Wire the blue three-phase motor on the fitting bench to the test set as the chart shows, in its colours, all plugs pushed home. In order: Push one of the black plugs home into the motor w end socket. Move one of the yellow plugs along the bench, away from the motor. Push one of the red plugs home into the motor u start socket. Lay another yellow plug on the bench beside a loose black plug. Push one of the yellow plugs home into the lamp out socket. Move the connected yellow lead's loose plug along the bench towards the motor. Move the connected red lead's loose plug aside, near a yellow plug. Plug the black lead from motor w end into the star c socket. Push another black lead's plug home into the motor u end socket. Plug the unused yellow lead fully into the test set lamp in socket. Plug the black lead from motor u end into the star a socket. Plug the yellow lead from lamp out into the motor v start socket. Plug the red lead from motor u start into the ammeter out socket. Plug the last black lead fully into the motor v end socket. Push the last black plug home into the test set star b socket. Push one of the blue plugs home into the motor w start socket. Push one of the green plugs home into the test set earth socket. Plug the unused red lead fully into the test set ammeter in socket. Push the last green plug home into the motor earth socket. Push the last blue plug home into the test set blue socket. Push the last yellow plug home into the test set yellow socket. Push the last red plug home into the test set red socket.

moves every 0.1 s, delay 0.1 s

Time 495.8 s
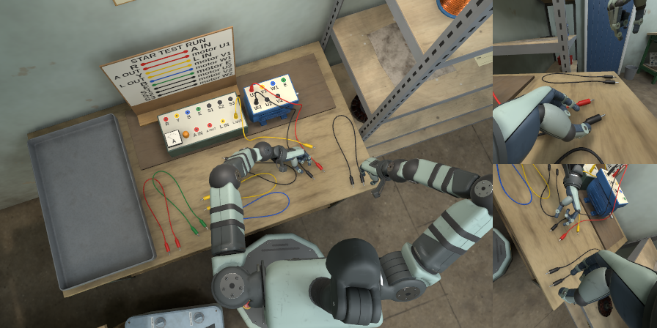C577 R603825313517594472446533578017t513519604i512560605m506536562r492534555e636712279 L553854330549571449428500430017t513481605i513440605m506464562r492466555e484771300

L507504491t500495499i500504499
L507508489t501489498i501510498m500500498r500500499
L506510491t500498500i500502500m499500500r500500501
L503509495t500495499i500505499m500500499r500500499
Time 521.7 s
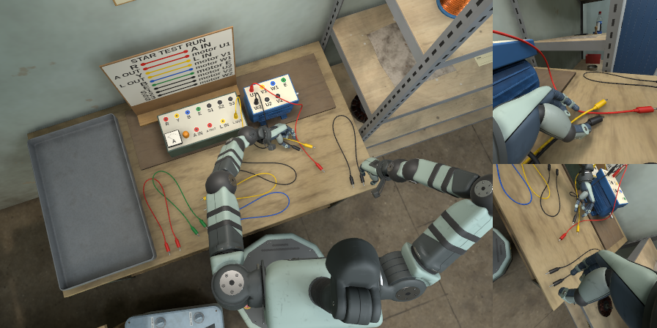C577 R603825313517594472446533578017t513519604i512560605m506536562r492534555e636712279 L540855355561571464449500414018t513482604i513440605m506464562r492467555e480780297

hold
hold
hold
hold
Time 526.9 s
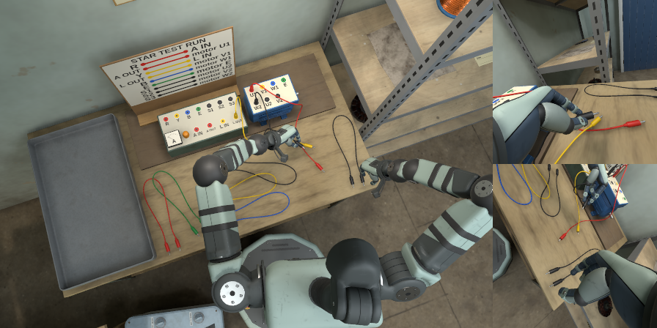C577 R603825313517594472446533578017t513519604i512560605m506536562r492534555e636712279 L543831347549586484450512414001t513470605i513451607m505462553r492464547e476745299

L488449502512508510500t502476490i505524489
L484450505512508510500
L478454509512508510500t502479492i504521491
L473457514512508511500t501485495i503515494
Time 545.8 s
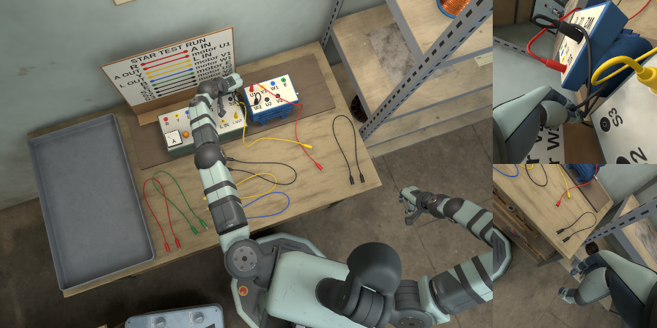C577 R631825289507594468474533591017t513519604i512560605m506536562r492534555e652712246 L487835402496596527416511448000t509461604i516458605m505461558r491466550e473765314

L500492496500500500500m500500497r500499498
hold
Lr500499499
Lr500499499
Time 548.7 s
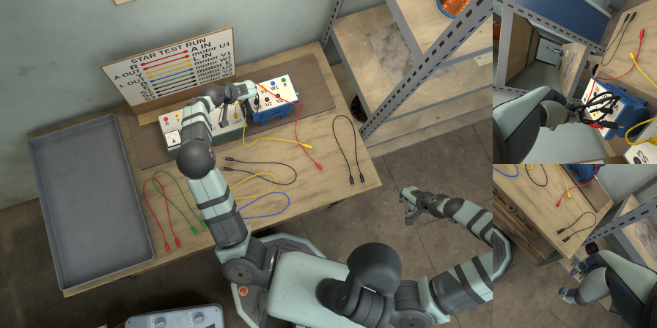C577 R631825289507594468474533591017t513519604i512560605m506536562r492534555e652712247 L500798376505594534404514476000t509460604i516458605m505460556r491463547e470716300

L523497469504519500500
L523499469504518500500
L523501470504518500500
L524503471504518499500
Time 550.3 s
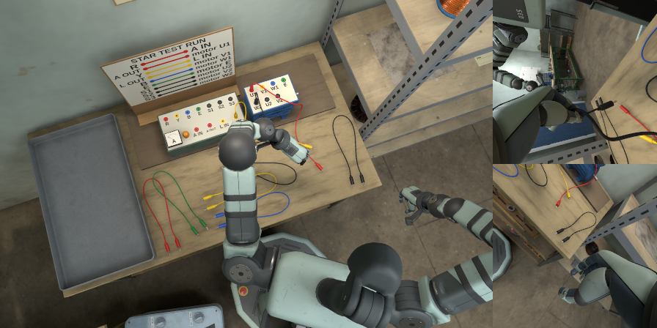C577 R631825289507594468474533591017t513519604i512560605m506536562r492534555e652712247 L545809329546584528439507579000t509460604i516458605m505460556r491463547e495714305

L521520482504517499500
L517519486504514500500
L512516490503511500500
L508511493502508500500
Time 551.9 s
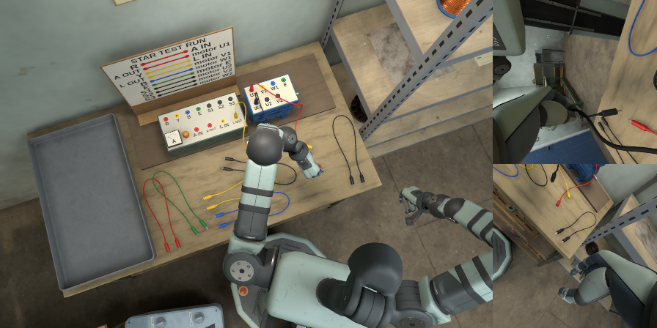C577 R632825289507594468474533591017t513519604i512560605m506536562r492534555e652712247 L557821320554582518468500595000t509460604i516458605m505460556r491463547e510723309

hold
L501503497
L503508495
L505514493
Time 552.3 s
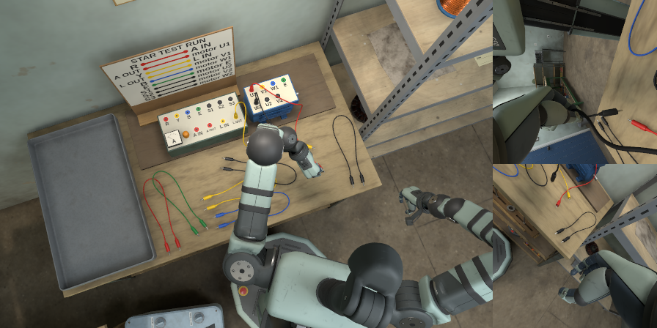C577 R632825289507594468474533591017t513519604i512560605m506536562r492534555e652712247 L557821320554582519468500595000t509460604i516458605m505460556r491463547e510723309

L507519493
L506522494
L503523496
L497522501
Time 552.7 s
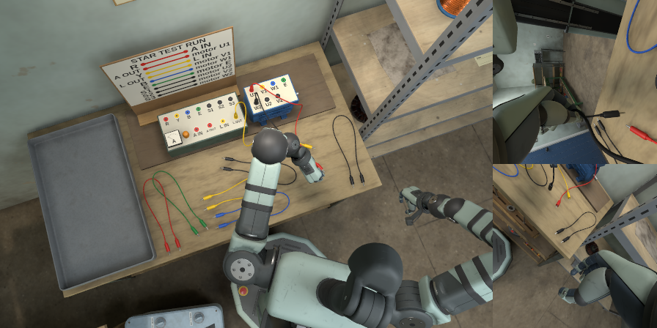C577 R632825289507594468474533591017t513519604i512560605m506536562r492534555e652712247 L560829318554582518468500595000t509460604i516458605m505460556r491463547e513729311

L492520506
L488517510
L485515512
L484512513
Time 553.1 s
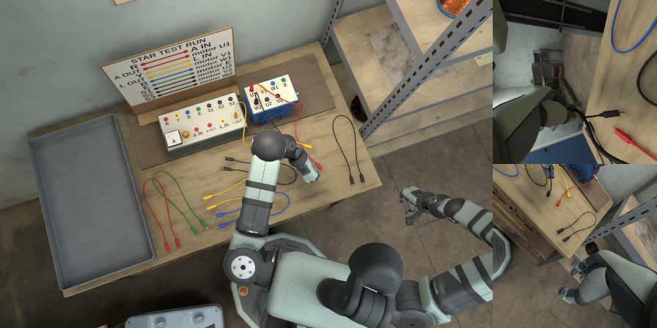C577 R632825289507594468474533591017t513519604i512560605m506536562r492534555e652712247 L558839320554582518468500595000t509460604i516458605m505460556r491463547e512737315

L484511514
L484511514
L484511514
L484511514
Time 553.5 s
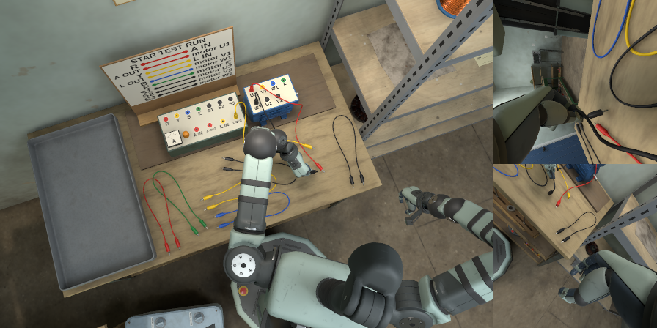C577 R632825289507594468474533591017t513519604i512560605m506536562r492534555e652712247 L551844327554582518468500595000t509460604i516458605m505460556r491463547e507744317

L483511514
L484511513
L484511513
L485510512
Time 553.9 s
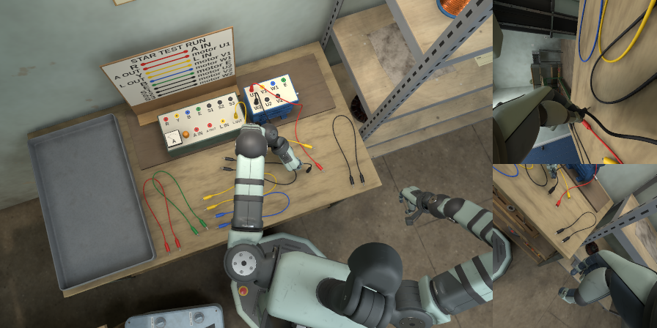C577 R631825289507594468474533591017t513519604i512560605m506536562r492534555e652712246 L544849333554582518468500595000t509460604i516458605m505460556r491463547e501752318

L487510510
L490508507
L492505505
L496502503
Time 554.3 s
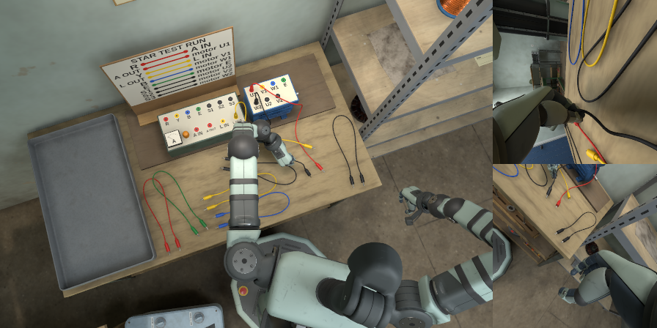C577 R631825289507594468474533591017t513519604i512560605m506536562r492534555e652712246 L538854338554582518468500595000t509460604i516458605m505460556r491463547e496760318

hold
hold
hold
hold
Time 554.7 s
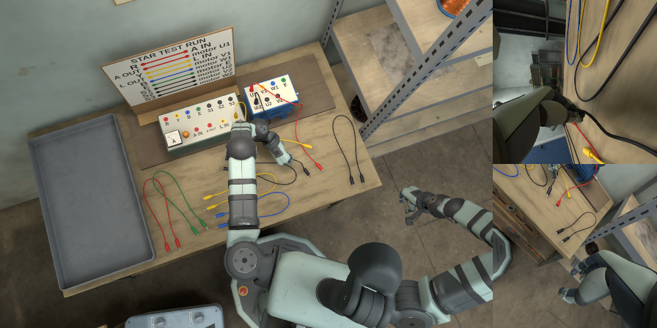C577 R631825289507594468474533591017t513519604i512560605m506536562r492534555e652712246 L538855339554582518468500595000t509460604i516458605m505460556r491463547e495761318

hold
L501499498
hold
hold
hold
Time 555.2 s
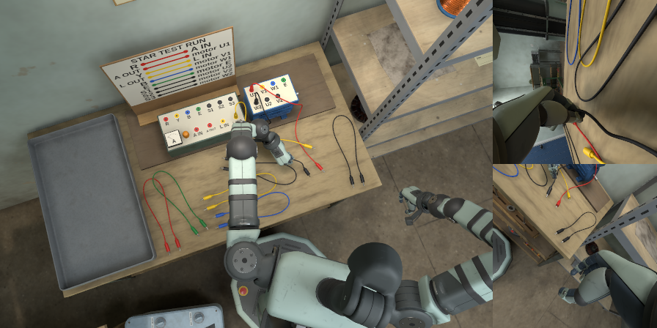C577 R631825289507594468474533591017t513519604i512560605m506536562r492534555e652712247 L538855339554582518468500595000t509460604i516458605m505460556r491463547e496761318

Lt505486495i500513494m500501499r500500501
Lt505499499i499502498m500502502r500502503
Lt504515501i497488500m500503505r500502506
Lt504518501i496481501m500502504r500503506
Lt504519500m500501504r500501506
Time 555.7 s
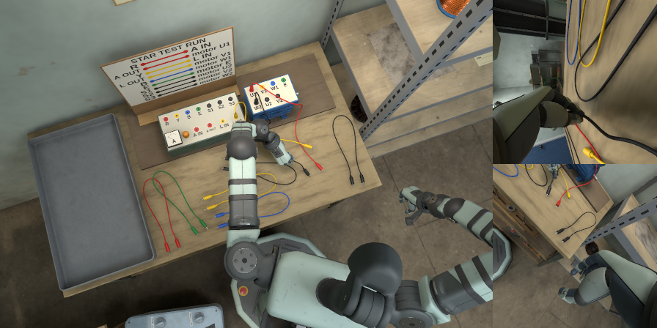C577 R631825289507594468474533591017t513519604i512560605m506536562r492534555e652712247 L538855339554582518468500595000t509462604i516457605m505462558r491465550e496761318

Lm500500503
Lm500500502
hold
hold
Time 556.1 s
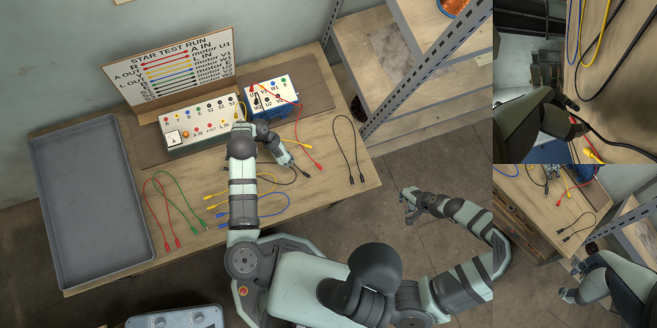C577 R631825289507594468474533591017t513519604i512560605m506536562r492534555e652712247 L538855339554582518468500595016t513480604i513440606m505463562r491466555e496761318

hold
L498497498
L494492497
L491485496
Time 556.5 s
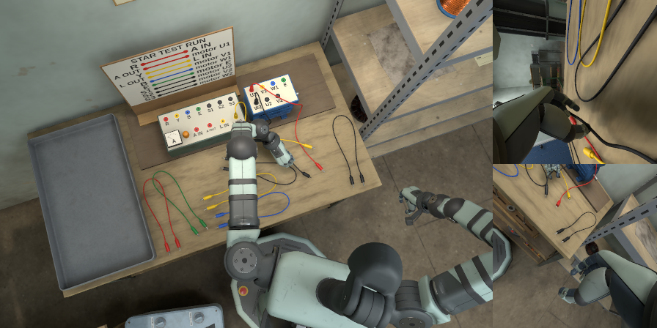C577 R631825289507594468474533591017t513519604i512560605m506536562r492534555e652712247 L538854339554582518468500595017t513481604i513440606m505463562r491466556e495760318

L488479495
L488473495e492474499
L489467495
L492471496
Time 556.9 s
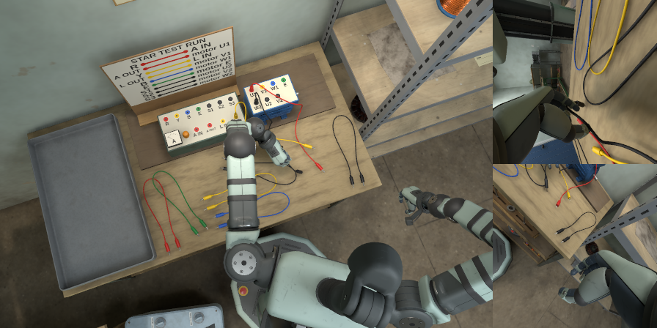C577 R631825289507594468474533591017t513519604i512560605m506536562r492534555e652712246 L533846337554582519468500595017t513481604i513440606m505463562r491466556e494751318

L496484497
hold
hold
hold
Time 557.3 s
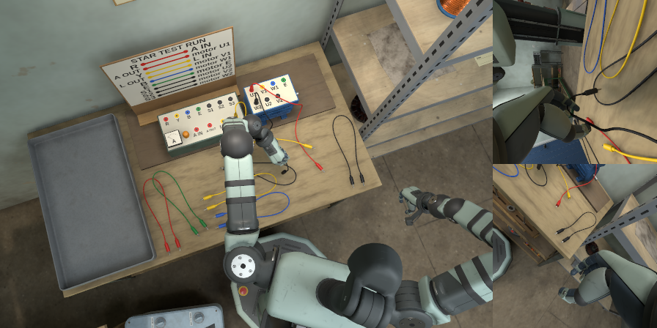C577 R631825289507594468474533591017t513519604i512560605m506536562r492534555e652712247 L531838336554582519468500595017t513481604i513440606m505463562r491466556e493743317

hold
hold
hold
hold
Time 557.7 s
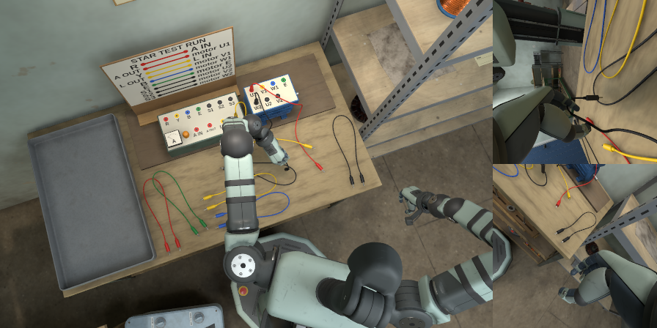C577 R631825289507594468474533591017t513519604i512560605m506536562r492534555e652712247 L531838336554582518468500595017t513481604i513440606m505463562r491466556e492743317

hold
hold
hold
hold
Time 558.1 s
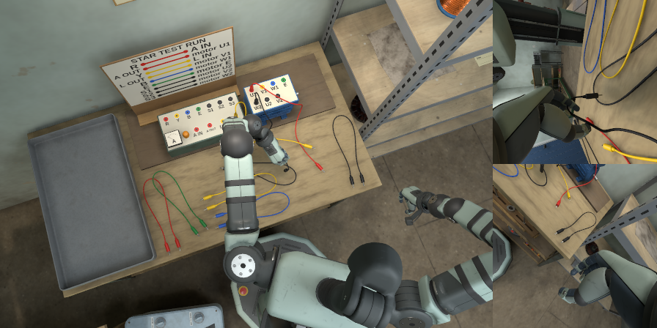C577 R631825289507594468474533591017t513519604i512560605m506536562r492534555e652712246 L531838336554582518468500595017t513481604i513440606m505463562r491466556e492743317

L505499497
L511499494
L517498491
L521498489
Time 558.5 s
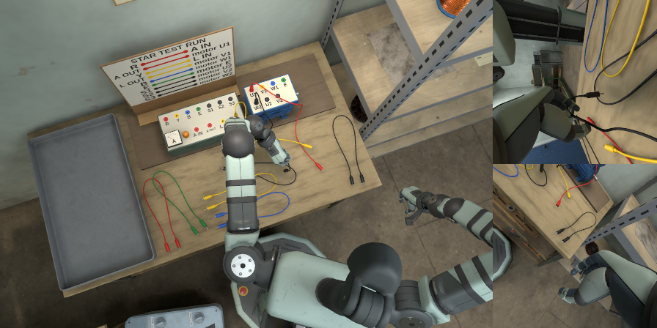C577 R631825289507594468474533591017t513519604i512560605m506536562r492534555e652712247 L533838336554582518468500595017t513481604i513440606m505463562r491466556e494743317

L524500488
L524502488
L523504488
L522506489
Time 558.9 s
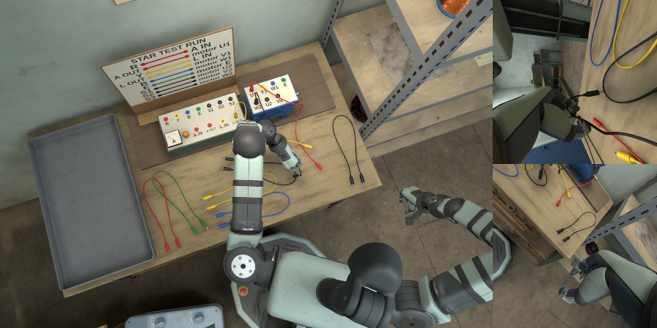C577 R632825289507594468474533591017t513519604i512560605m506536562r492534555e652712247 L544838331554582518468500595017t513481604i513440606m505463562r491466556e501741317

L518512491
L513516495
L505518501
L496517506
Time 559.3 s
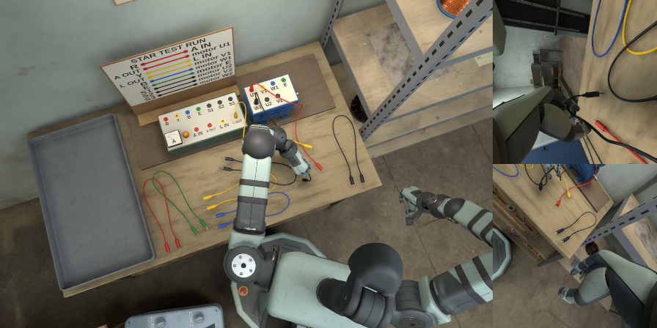C577 R632825289507594468474533591017t513519604i512560605m506536562r492534555e652712247 L552844328554582518468500595017t513481604i513440606m505463562r491466556e507745317

L493512506
L493507505500500500500
L495504504499500503500
L496503503498500506500
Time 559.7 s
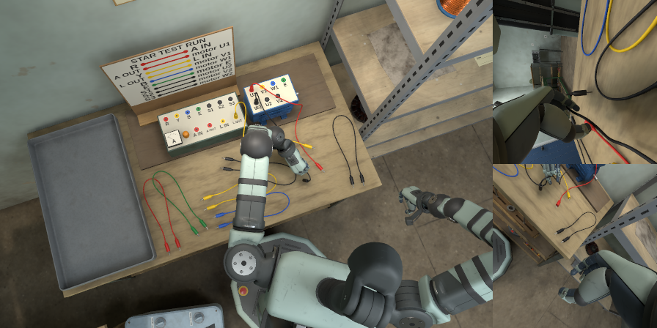C577 R631825289507594468474533591017t513519604i512560605m506536562r492534555e652712247 L550849331554582518468500595017t513481604i513440606m505463562r491466556e505751318

L497502504497500511500
L496503506495500514500
L496504507495500515500
L495505506495500515500
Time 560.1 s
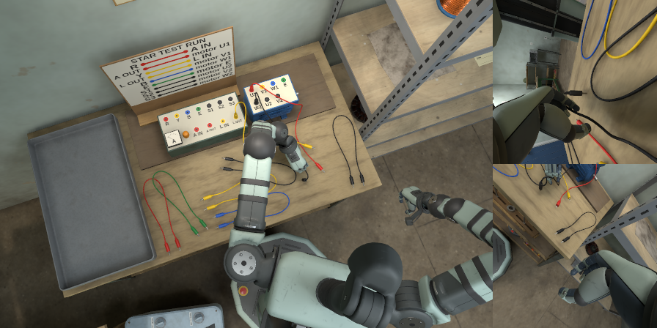C577 R632825289507594468474533591017t513519604i512560605m506536562r492534555e652712246 L548851333541590514468500595017t513481604i513440606m505463562r491466556e508752318

L495504507495500515500
L495504506495500515500
L495505506495500515500
L495505506496500515500
